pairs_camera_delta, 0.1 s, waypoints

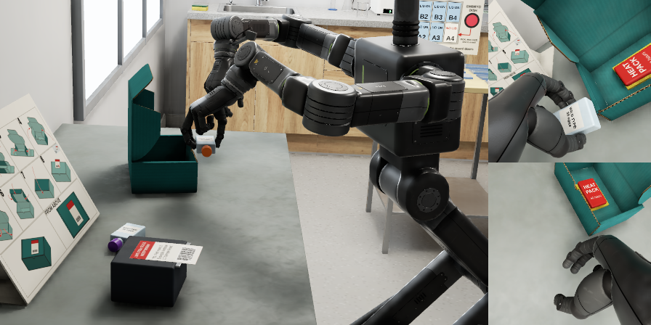R -29 -151 2143, 38 86 34, -62 51 -59, 40, tips 15 19 124, 24 74 125, 7 74 125, -10 40 66, -21 40 59. L -93 -47 1802, -6 96 29, 97 -1 23, 39, tips 15 -17 125, 24 -70 125, 6 -72 125, -10 -42 56, -22 -41 51. Base. Camera 1490, 4 -95 -30

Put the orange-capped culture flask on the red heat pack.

R: position x=+1 y=+0 z=-1 rotation rx=-0.1 ry=+0.0 rz=+0.2 thumb thumb_x=+0 thumb_y=+0 thumb_z=+0 index index_x=+0 index_y=-1 index_z=+0 middle middle_x=+0 middle_y=+0 middle_z=+0 ring ring_x=+0 ring_y=+0 ring_z=+0 little little_x=-1 little_y=+0 little_z=-1 | L: position x=-33 y=-13 z=+68 rotation rx=+0.3 ry=-1.1 rz=+0.0 grip=-15 thumb thumb_x=+2 thumb_y=-22 thumb_z=-5 index index_x=-1 index_y=+12 index_z=-3 middle middle_x=+0 middle_y=+12 middle_z=-4 ring ring_x=+0 ring_y=+0 ring_z=+0 little little_x=+1 little_y=+1 little_z=+1 | base forward=+0 left=+0 turn_left=+0.0
